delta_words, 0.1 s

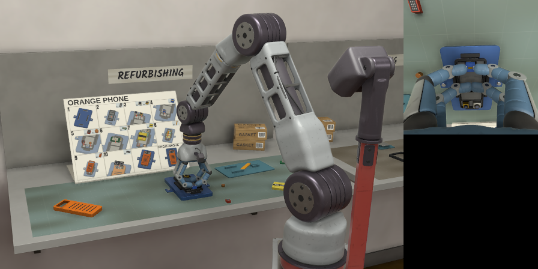R -26 635 1528, 0 100 1, -93 0 -37, 10, tips 18 -13 131, 18 13 131, -18 6 130, -18 -5 130. Base. Camera 661, 0 29 96, 100 -1 0

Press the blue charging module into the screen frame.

R left 1 down 1 away 1 tipaway 0 close 10t500506497i500491495m500494496r500506496 B500500500
